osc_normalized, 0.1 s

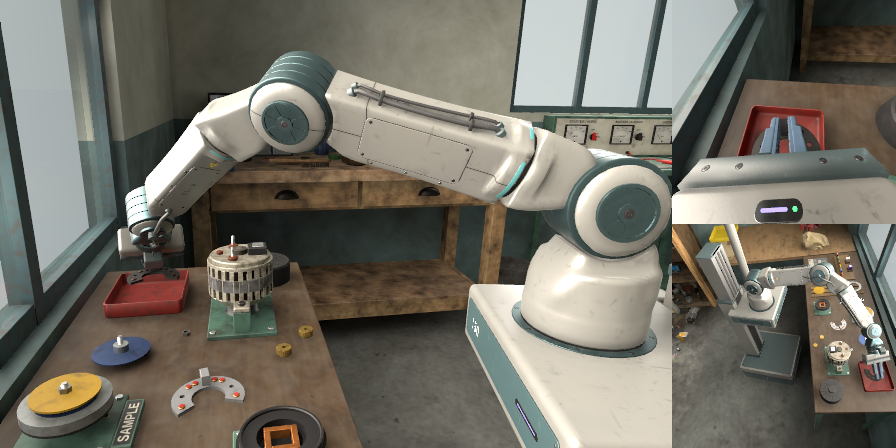R 754 -343 74, 32 -70 -64, -91 -41 -1, 11. Base. Camera 367 554 412, 2 -96 -27, -100 -2 2

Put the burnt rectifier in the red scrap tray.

[0.000, 0.000, -0.057, 0.003, -0.010, -0.001, 0.99, 0.000, 0.000, 0.000]
